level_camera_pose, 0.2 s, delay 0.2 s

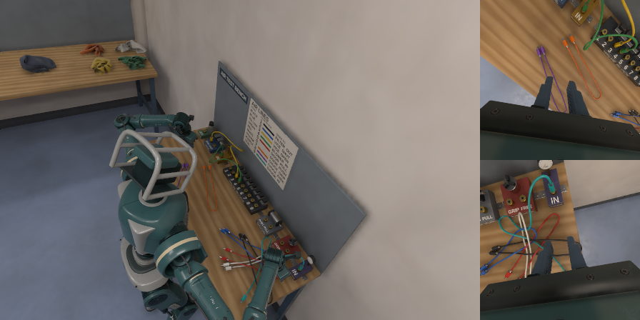R 315 1157 531, 33 92 19, 49 1 -87, 27. L -135 1059 1137, 15 96 24, 85 0 -53, 27. Base. Camera 1344, 9 70 71, 99 -13 0
R579789383533592519549501413027 L466765534515596524585500447027 B500500500

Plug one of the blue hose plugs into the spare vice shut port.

R574786390519597516536508407027
